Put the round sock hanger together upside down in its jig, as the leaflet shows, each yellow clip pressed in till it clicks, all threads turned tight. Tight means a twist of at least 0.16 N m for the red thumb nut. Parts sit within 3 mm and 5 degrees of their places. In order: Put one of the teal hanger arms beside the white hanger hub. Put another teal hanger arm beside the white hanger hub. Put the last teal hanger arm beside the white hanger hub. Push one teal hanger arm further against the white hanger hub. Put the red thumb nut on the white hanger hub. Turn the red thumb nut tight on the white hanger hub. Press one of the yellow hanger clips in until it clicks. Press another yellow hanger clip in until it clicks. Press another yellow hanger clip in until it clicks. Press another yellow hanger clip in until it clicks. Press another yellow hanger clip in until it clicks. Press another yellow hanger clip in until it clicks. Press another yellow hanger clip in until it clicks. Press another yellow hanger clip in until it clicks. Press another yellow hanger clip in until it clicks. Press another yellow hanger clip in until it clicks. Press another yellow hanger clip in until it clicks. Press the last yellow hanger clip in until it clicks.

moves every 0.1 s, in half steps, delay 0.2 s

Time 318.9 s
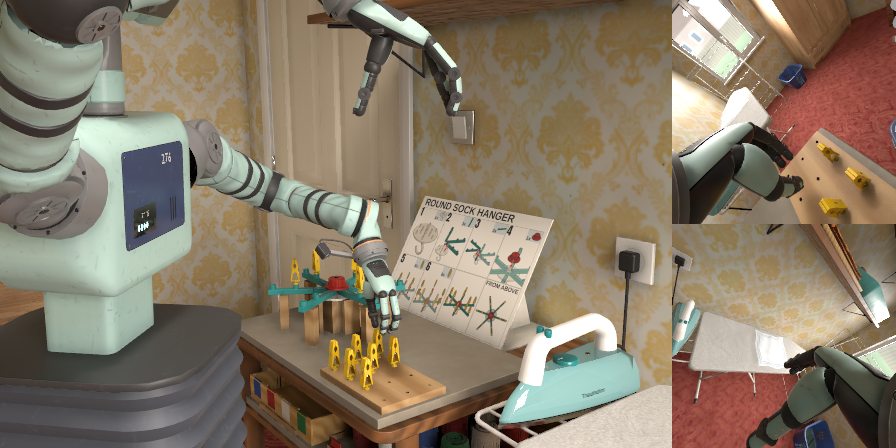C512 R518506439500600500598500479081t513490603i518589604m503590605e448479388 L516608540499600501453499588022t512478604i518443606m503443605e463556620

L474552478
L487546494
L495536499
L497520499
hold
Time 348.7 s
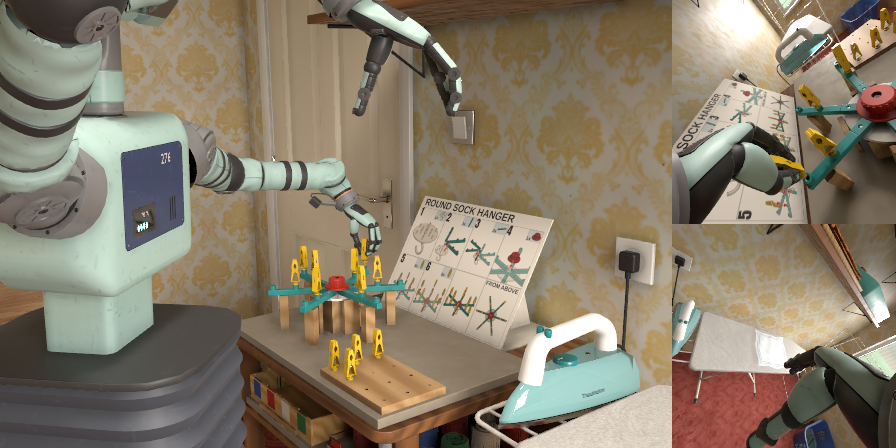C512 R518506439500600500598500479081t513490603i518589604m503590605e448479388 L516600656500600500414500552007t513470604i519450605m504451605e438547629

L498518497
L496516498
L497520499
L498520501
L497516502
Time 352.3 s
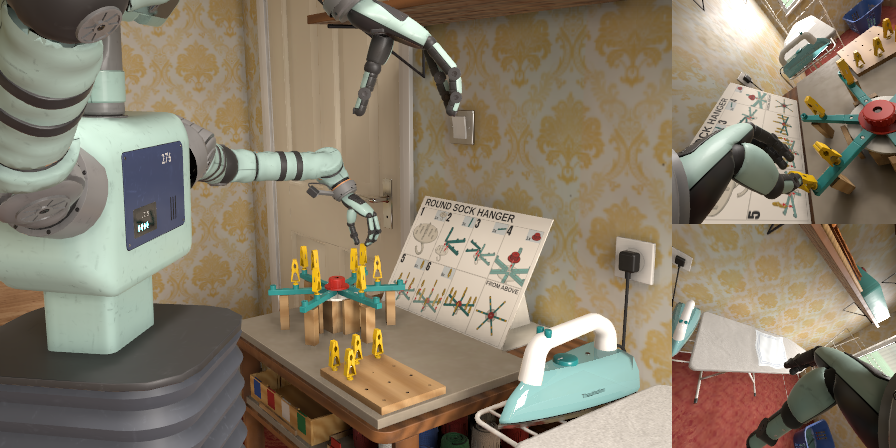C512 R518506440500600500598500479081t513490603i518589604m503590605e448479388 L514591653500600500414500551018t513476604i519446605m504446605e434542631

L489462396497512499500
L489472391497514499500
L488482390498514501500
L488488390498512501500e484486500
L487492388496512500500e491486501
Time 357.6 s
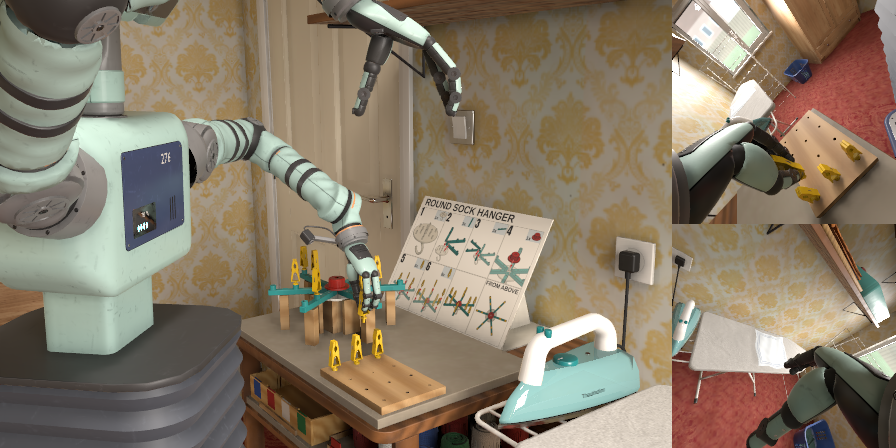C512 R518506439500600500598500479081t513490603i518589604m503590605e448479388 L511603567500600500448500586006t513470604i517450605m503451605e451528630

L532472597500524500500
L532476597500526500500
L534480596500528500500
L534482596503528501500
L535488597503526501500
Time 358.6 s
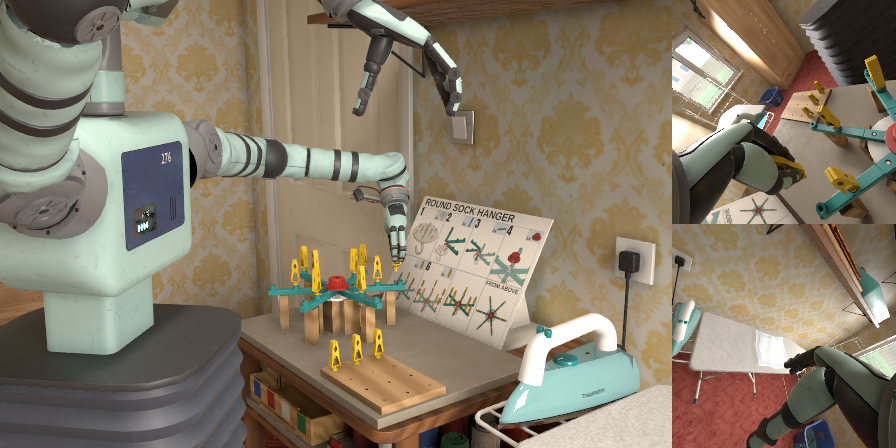C512 R518506439500600500598500479081t513490603i518589604m503590605e448479388 L532594621500600498490502600007t513470604i517450605m504451605e462539626

L500518507505504501500
hold
L496500498
hold
hold
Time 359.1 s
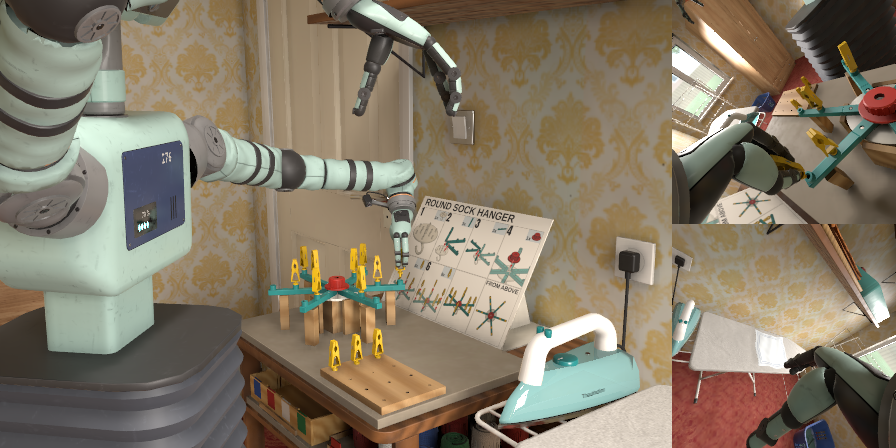C512 R518506439500600500598500479081t513490603i518589604m503590605e448478387 L534599626500600500498500600007t513470604i517450605m504451605e472545620

hold
hold
hold
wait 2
L496496498
L495496496
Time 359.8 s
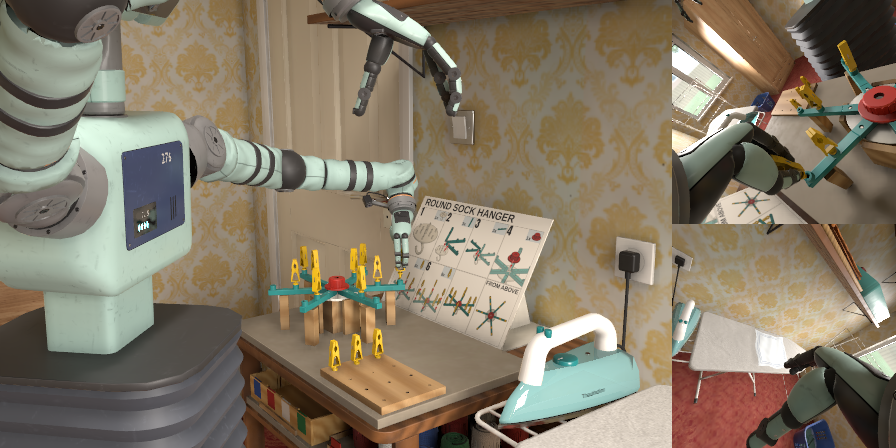C512 R518506439500600500598500479081t513490603i518589604m503590605e448479388 L534600626500600500498500600007t513470604i517450605m504451605e472545620

hold
hold
L498498497500510500500
L497502495500518500500
L497506495500514500500
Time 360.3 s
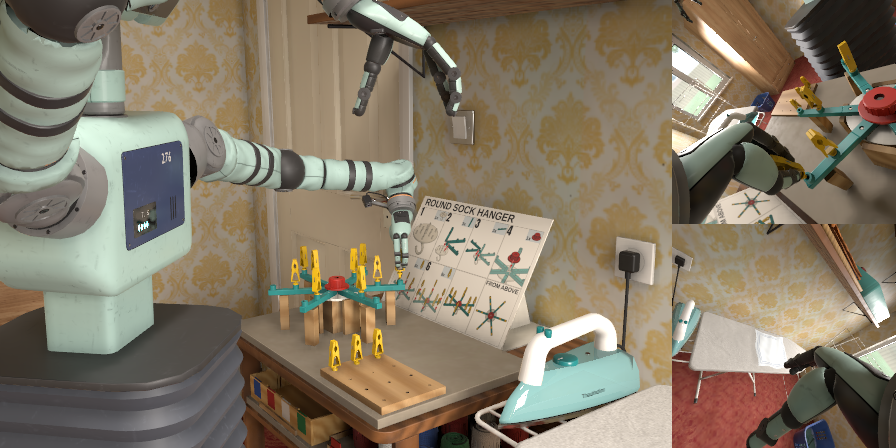C512 R518506439500600500598500479081t513490603i518589604m503590605e448479388 L534600626500600500499500600007t513470604i517450605m504451605e471545620

L498512497
L496516498
L496518498t502485494
L496516498
L497520499
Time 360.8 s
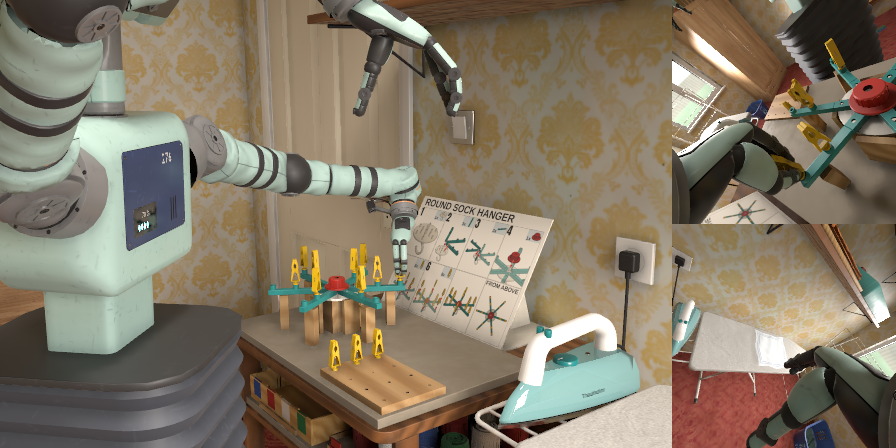C512 R518506439500600500598500479081t513490603i518589604m503590605e448479388 L534603625500600500507500600006t513470604i517450605m504452605e475547617

hold
L498512501
L498498501
L497486499
L497486499
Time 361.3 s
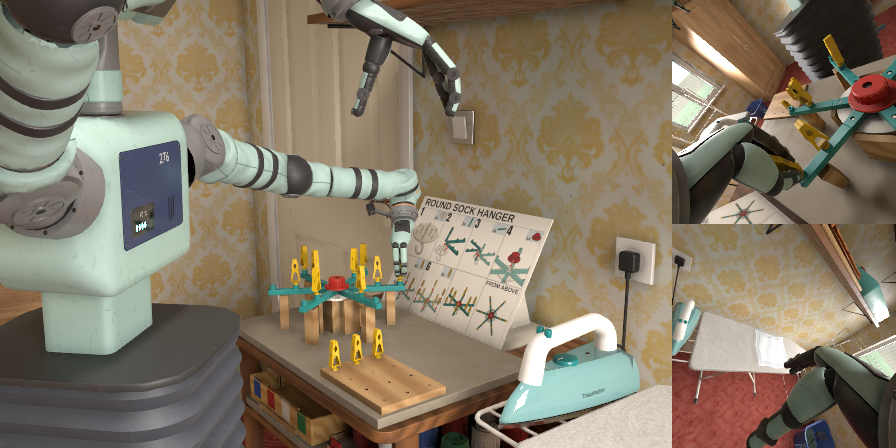C512 R518506439500600500598500479081t513490603i518589604m503590605e448479388 L534604625500600500507500600006t514471604i517451604m504453605e476548616

hold
hold
hold
hold
hold
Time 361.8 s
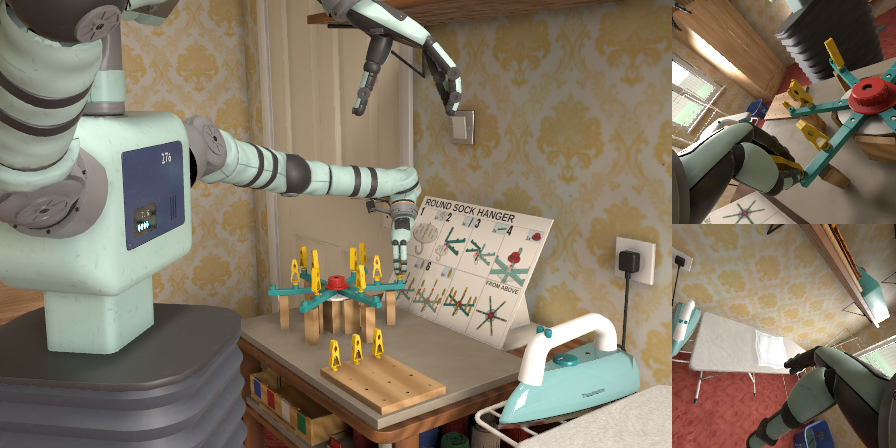C512 R518506439500600500598500479081t513490603i518589604m503590605e448479387 L534603625500600500507500600007t514471604i517451605m504452605e475547617

L499500498
L497504499
L497502499500498500500
L497498502500496500500
L498496504500496500500
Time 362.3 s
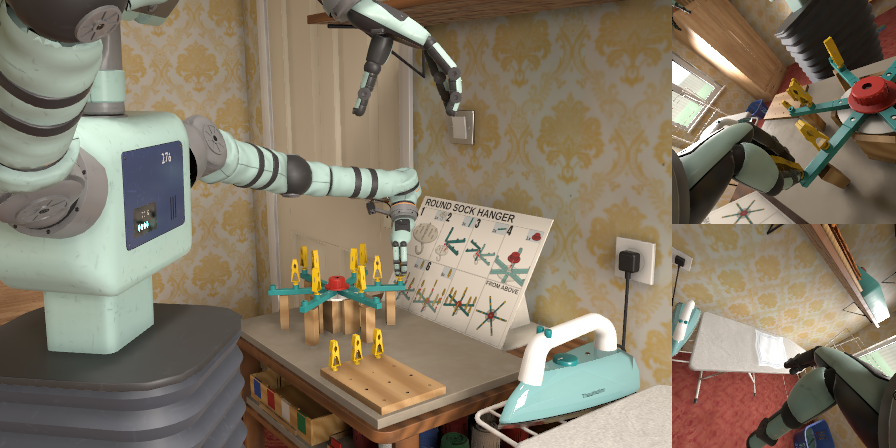C512 R518506439500600500598500479081t513490603i518589604m503590605e448479388 L534604625500600500507500600007t514471604i517451605m504452605e475547617

L498496504500496500500
hold
L497496502502498499500
hold
hold
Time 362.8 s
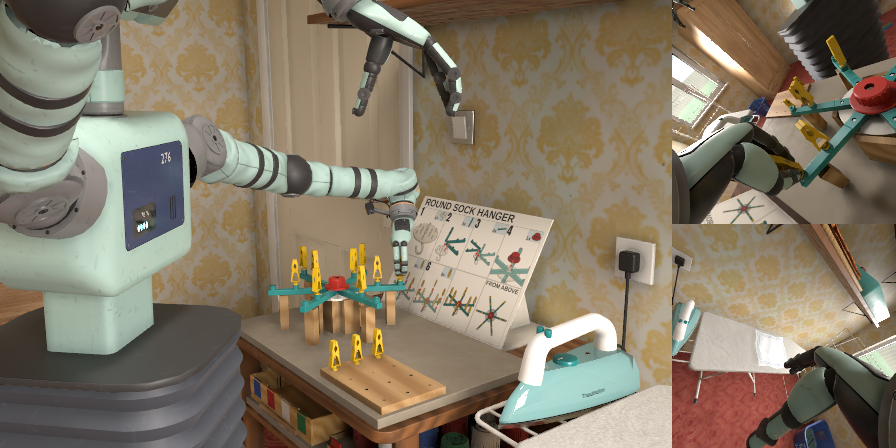C512 R518506439500600500598500479081t513490603i518589604m503590605e448478388 L534604626499600500504501600007t514471604i517451605m504452605e475547617

hold
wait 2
L498498504500498500500
hold
L496496505500496500500
L497496506
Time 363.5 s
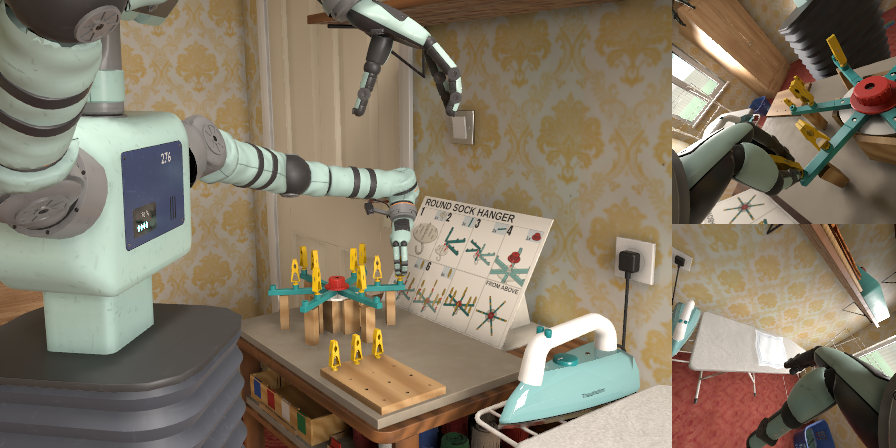C512 R518506439500600500598500479081t513490603i518589604m503590605e448478388 L534604626500600500502500600007t514470604i517450605m504451605e475547617

L497498506502496499500
L497498506t500486495i500511496m500509496
hold
hold
hold
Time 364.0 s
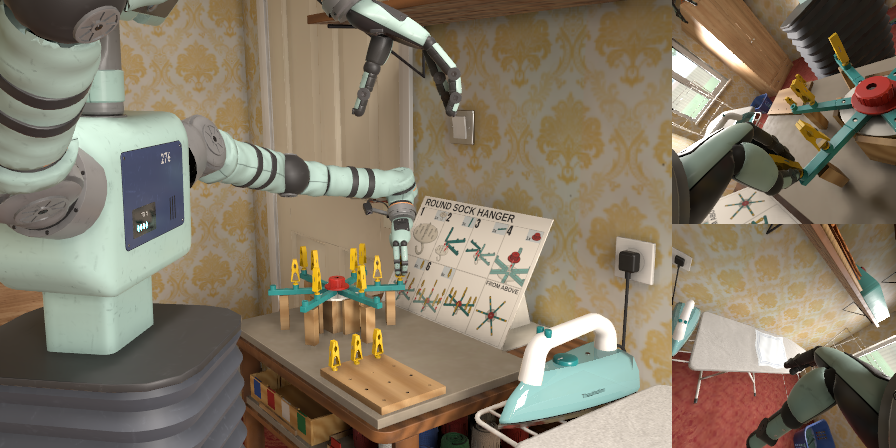C512 R518506439500600500598500479081t513490603i518589604m503590605e448478388 L534604626500600500500500600007t513469604i518450605m503450606e474547617

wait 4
L497498506500498500500
L495498507500496500500
hold
L497498506
hold
Lt502487495
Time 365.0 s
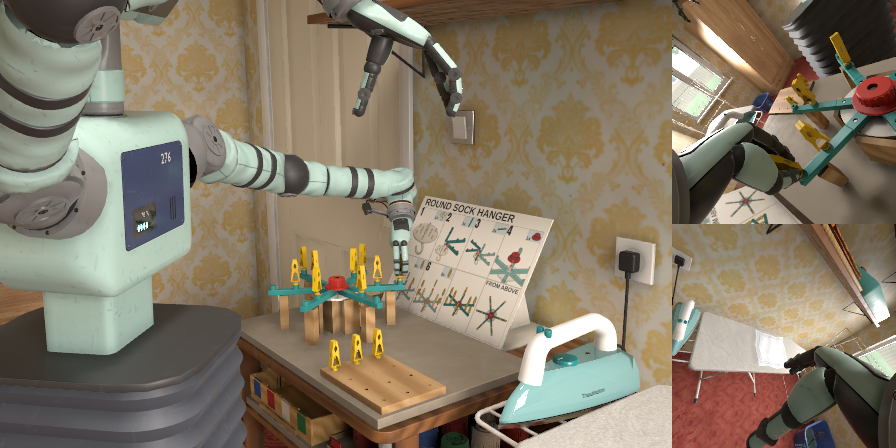C512 R518506439500600500598500479081t513490603i518589604m503590605e448478388 L534604627500600499498501600007t513469604i518449605m503450606e474547618

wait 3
L497498506
L497498506503498501500
L495498507503496501500
L495496507500496500500
hold
L497498506
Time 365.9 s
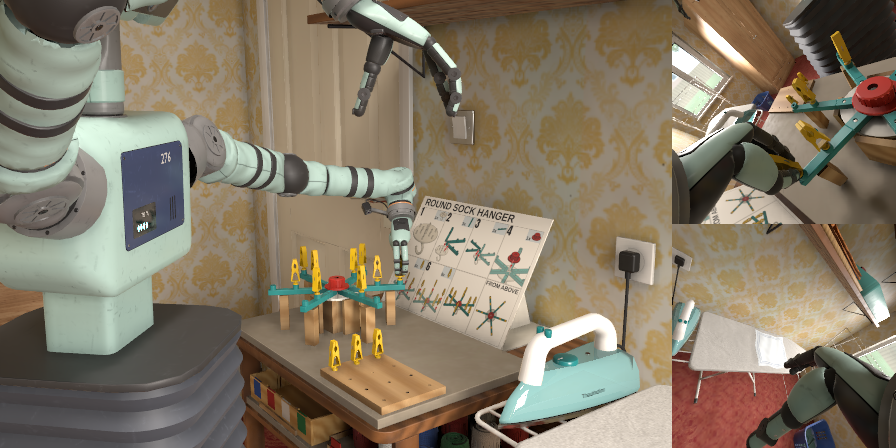C512 R518506439500600500598500479081t513490603i518589604m503590605e448478388 L534604627500600500497500600007t513469604i518450605m503450606e473547618

hold
hold
hold
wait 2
L497498499502508499500
L499496494502514499500
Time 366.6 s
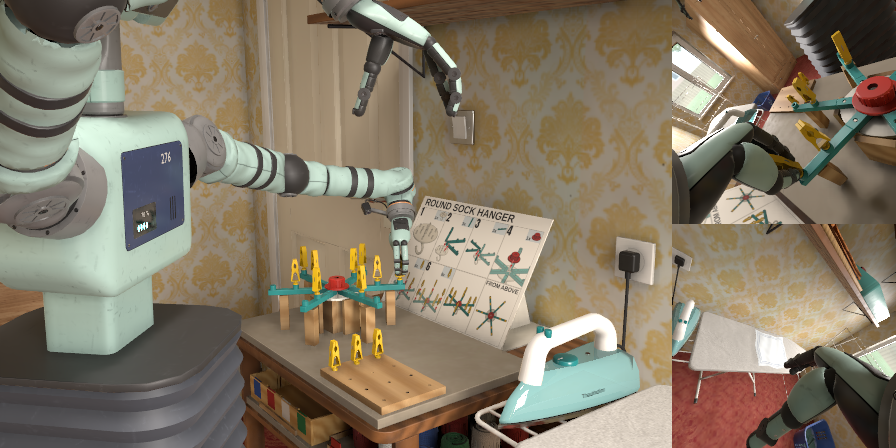C512 R518506439500600500598500479081t513490603i518589604m503590605e448478388 L534604627500600499496501600007t513469604i518450605m503450606e474547618

L499496494500510500500
L498494497
hold
hold
hold
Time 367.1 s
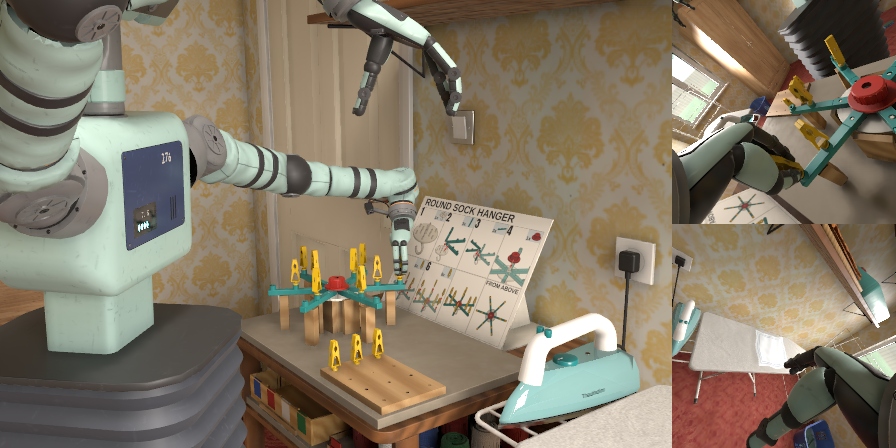C512 R518506440500600500598500479081t513490603i518589604m503590605e448478388 L534604627500600499503501600007t514470604i518450605m503452605e475547617

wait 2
L497496499t500492498i500505498m500504498
L497498499t499500500i500501500m500501500
Lt500501500i500499500m500499500
L496494498t500501500i500498500m500498500
L497472499t500502500i500498500m500498500
L499444498t500502500i500497500m500497500
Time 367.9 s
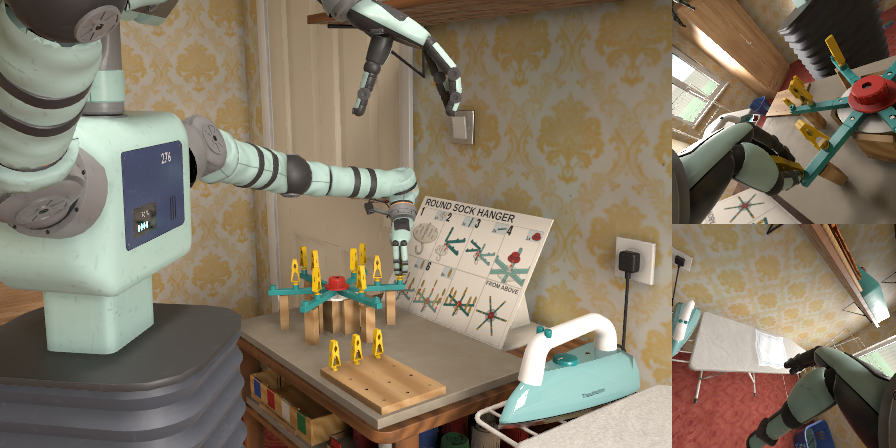C512 R518506439500600500598500479081t513490603i518589604m503590605e448479388 L534604627500600500503500600009t514472605i518450605m503451606e475547617

L509418495500494500500t500505500i500495500m500493500
L517408486500486500500t499504500e497468511
L513428454500480500500
L504460419500480500500
L491494404498480501500
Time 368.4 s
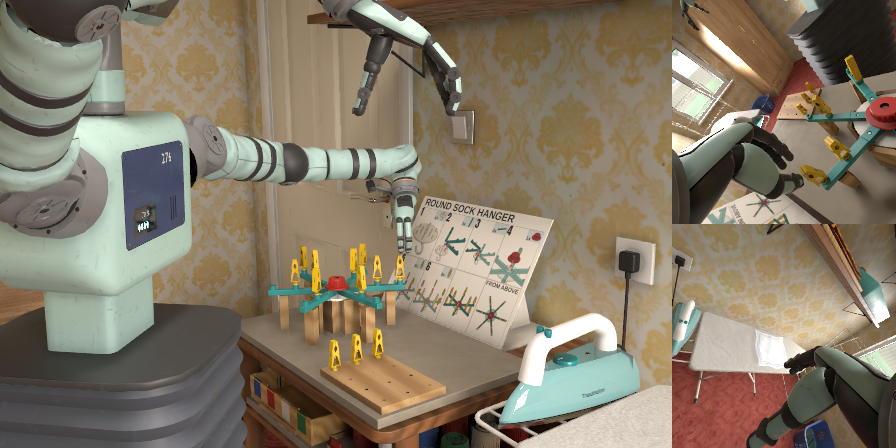C512 R518506439500600500598500479081t513490603i518589604m503590605e448479387 L536588626500600500498500600020t514477605i518444605m503445605e473541620

L480522401497478499500
L474538402497478499500
L471546406497478499500
L469552409497478499500
L466554413497478499500
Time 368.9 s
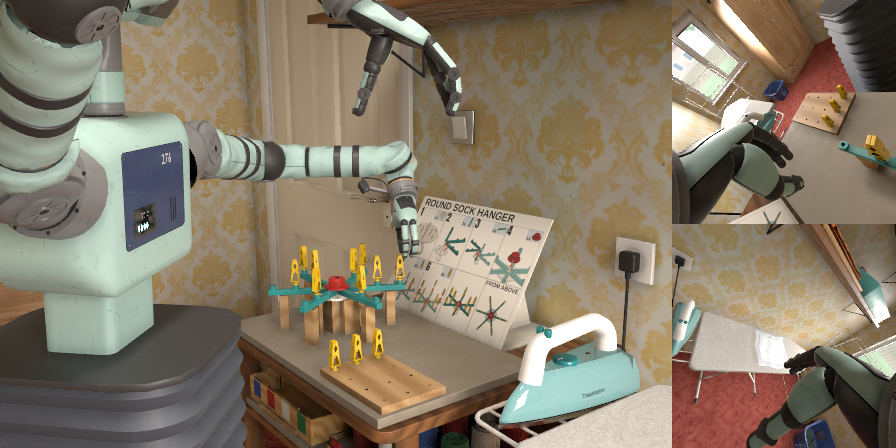C512 R518506439500600500598500479081t513490603i518589604m503590605e448479388 L534589601499600501478499598022t513478605i518443605m503443605e460541626

L463558415497478499500
L461562419499480498500
L456564426499480498500
L454566436499480498500
L462562457499486498500
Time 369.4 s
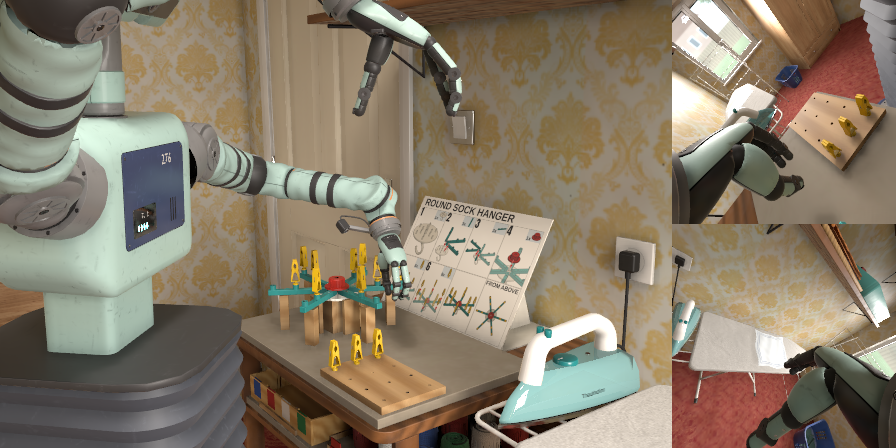C512 R518506439500600500598500479081t513490603i518589604m503590605e448479388 L525605578499600501458499591022t513478605i518443605m503443605e451549627

L475556477499492498500
L488548491
L495538496e491534484
L497520499
L497504499500500500500
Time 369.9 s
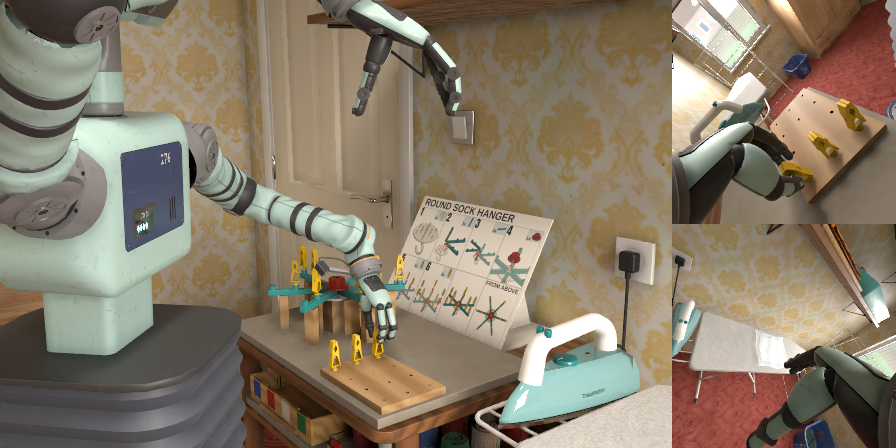C512 R518506439500600500598500479081t513490603i518589604m503590605e448479388 L517621568500600500448500585022t513478605i518443605m503443605e446559624

hold
hold
hold
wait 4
L500496500
hold
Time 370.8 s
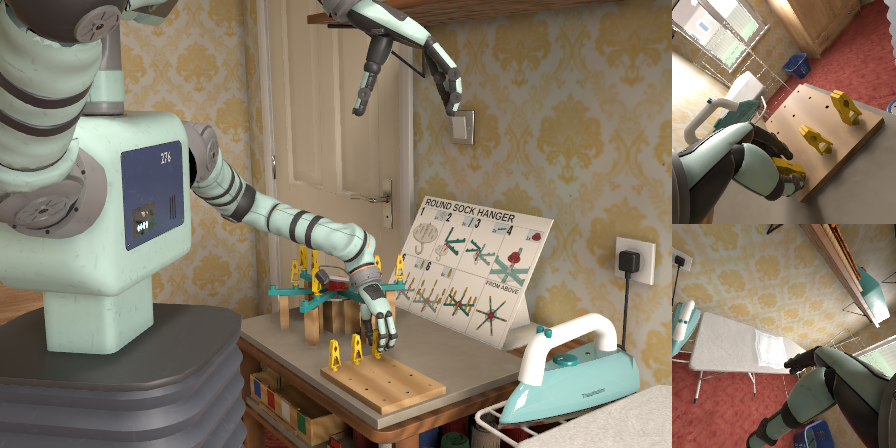C512 R518506439500600500598500479081t513490603i518589604m503590605e448478388 L517625568500600500448500586022t513478605i518443605m503443605e445562623

hold
hold
L498500501t500494500i500504500m500505500
L498502501
Lt500494500i500505500m500506500
Lt500495500i500505500m501506500
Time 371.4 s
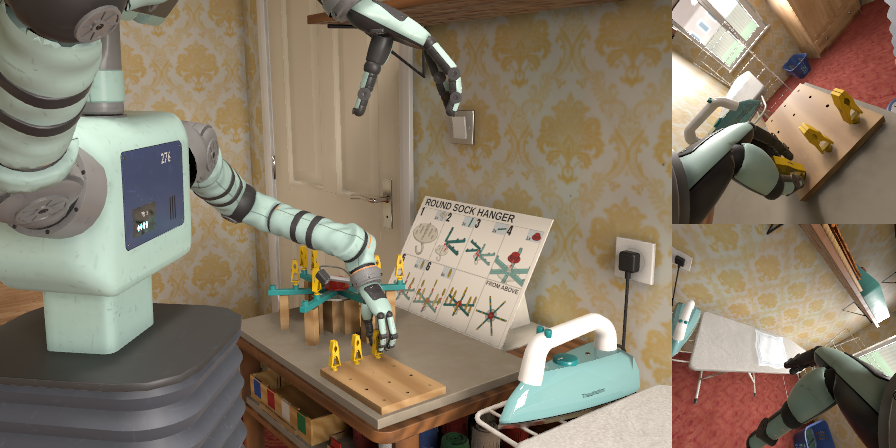C512 R518506439500600500598500479081t513490603i518589604m503590605e448478388 L517625568500600500448500586017t513475605i518445605m503445606e445562623

Lt500495500i500505500m500506500
Lt500499500i500502500m500502500
L497496499t500492497i499503498m500502498
L497492499t501485494i499507497m501504497
L497474499500502500500t502481492i499510496m501505497
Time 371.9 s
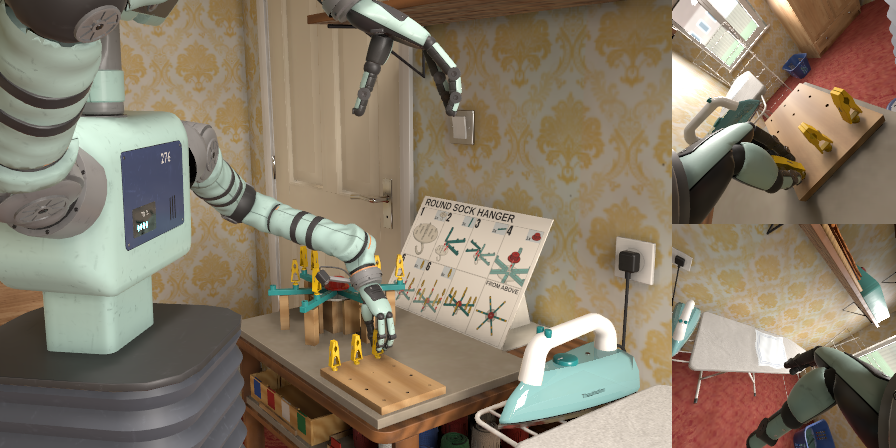C512 R518506439500600500598500479081t513490603i518589604m503590605e448478388 L517625568500600500448500586009t513472605i518450606m503451606e445562622

L494450501500506500500t501483493m500506497
L487428510500514500500t501484494i499511496m500507497
L477414520500522500500
L463414533500526500500e478430526
L454420540498526501500
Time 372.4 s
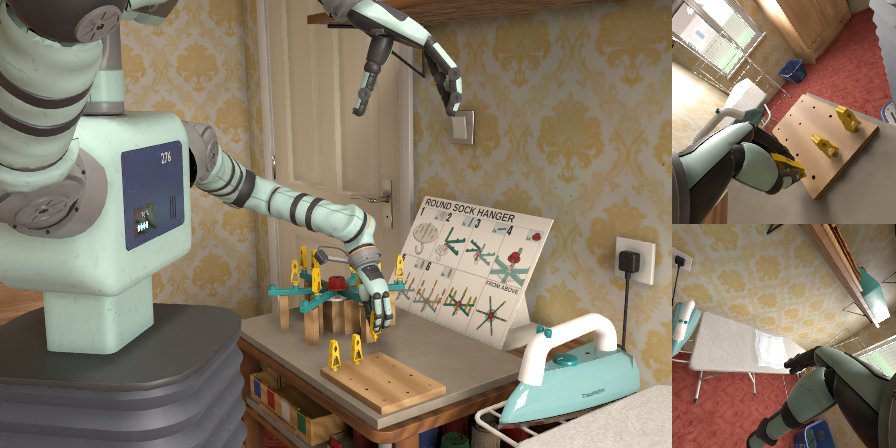C512 R518506439500600500598500479081t513490603i518589604m503590605e448478388 L515613570500600500455500589007t513469604i517450605m503451605e446554626

L447428549498526501500
L441436554501526502500
L439444558501526502500
L435450560499526503500
L433456564499526503500
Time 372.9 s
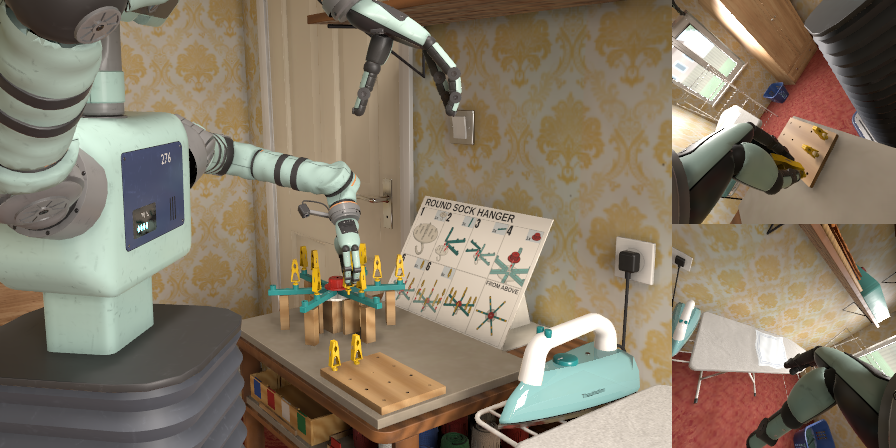C512 R518506439500600500598500479081t513490603i518589604m503590605e448479388 L502593583501600500478500598007t513469604i517450605m503451605e435537632

L431464565501524502500
L430470568501518502500e437510490
L429476569501512502500e435528484
L427486569e434524480
L425496570e439524477
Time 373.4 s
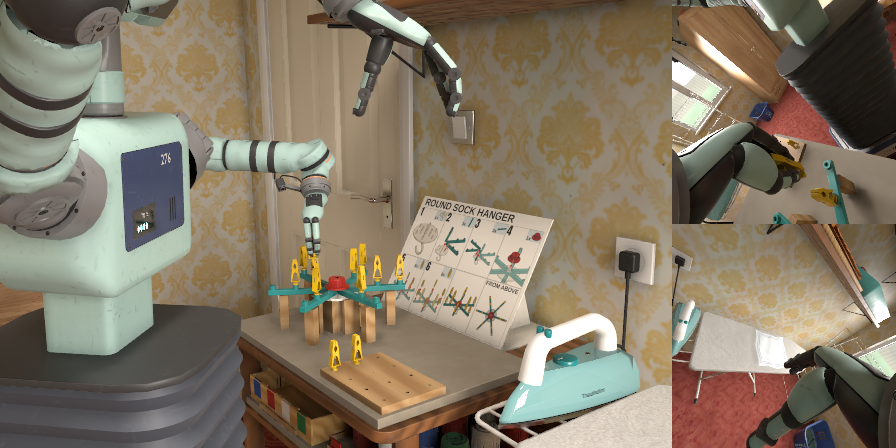C512 R518506439500600500598500479081t513490603i518589604m503590605e448479388 L484583602501600499498501600007t513469604i517450605m503451605e416535631

L429512569e448524477
L433530564
L445552550
L460566535
L479556519
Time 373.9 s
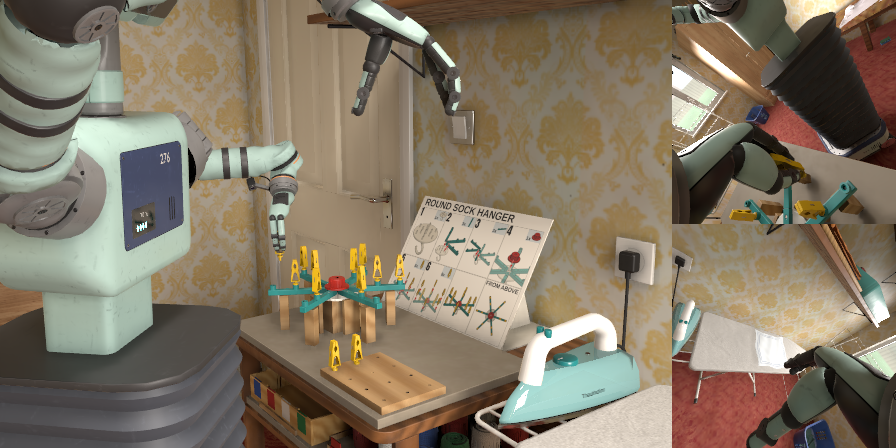C512 R518506439500600500598500479081t513490603i518589604m503590605e448479388 L466587620501600499499501600007t513469604i517450605m503451605e400541625

L492540507
L497520499
hold
hold
hold
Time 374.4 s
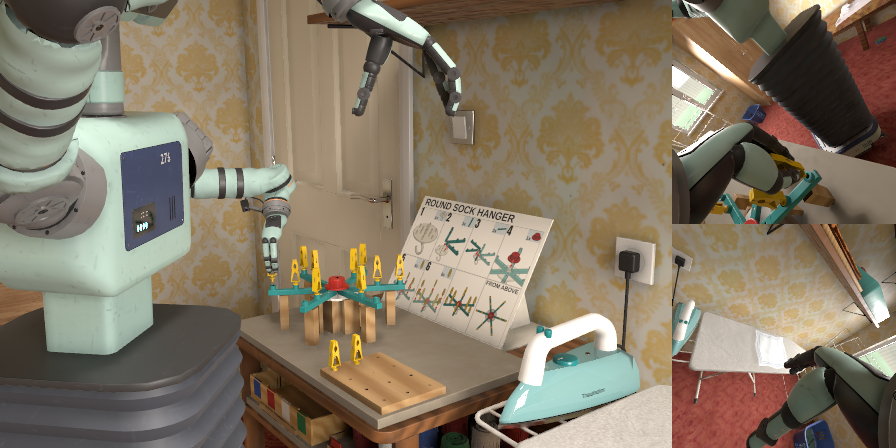C512 R518506440500600500598500479081t513490603i518589604m503590605e448479388 L462599624500600499499501600007t513469604i517450605m503451605e398549622

hold
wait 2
L499500498500508500500
L499504498500514500500t500484494i500511496
L501508497500510500500
L500512496
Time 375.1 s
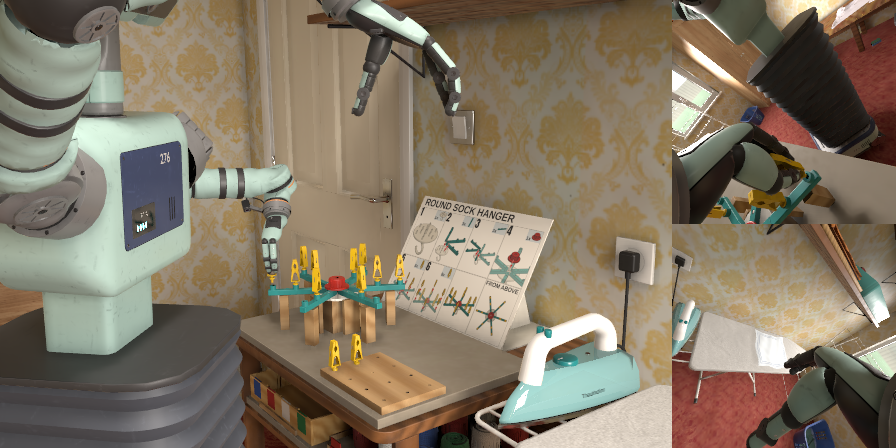C512 R518506439500600500598500479081t513490603i518589604m503590605e448479388 L462600624500600500503500600007t513469604i517450605m503451605e399549622

L498516497
L497520499
L497518499
L497518499
Lt502483494
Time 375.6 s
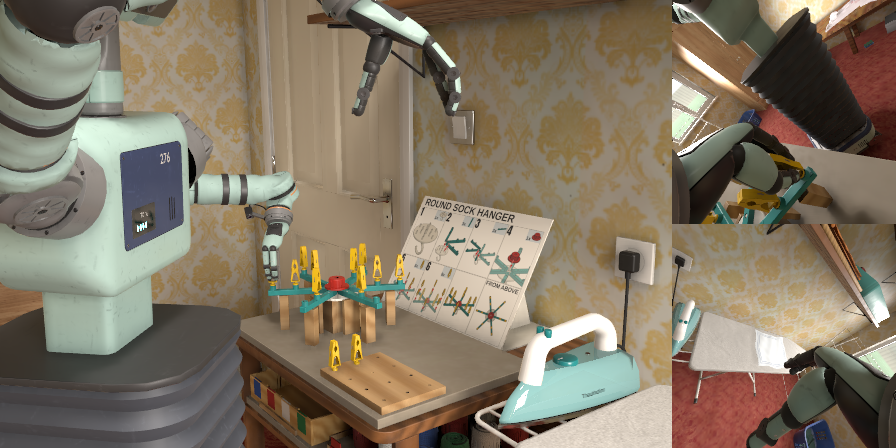C512 R518506439500600500598500479081t513490603i518589604m503590605e448479388 L462604623500600500506500600006t513470604i518450605m503451605e400551622

hold
L498498501e498506497
L498486501
L500486500
hold
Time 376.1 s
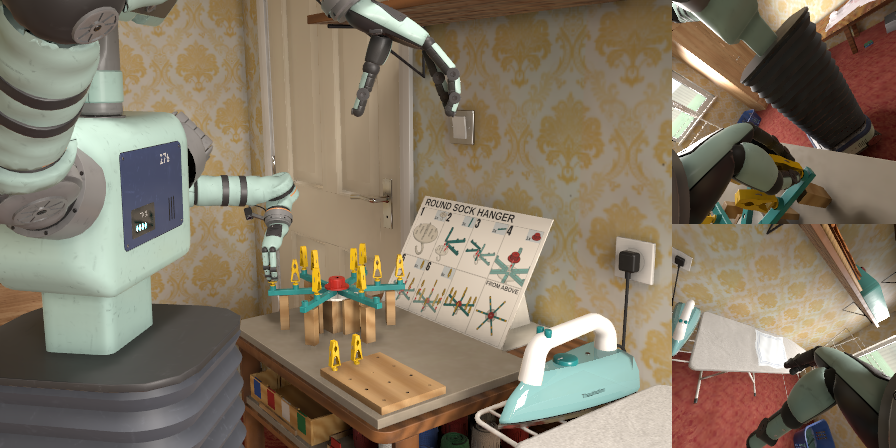C512 R518506439500600500598500479081t513490603i518589604m503590605e448479388 L462604623500600500506500600007t513471604i517451605m503451605e400552621

hold
hold
hold
hold
L496500498
L496502498
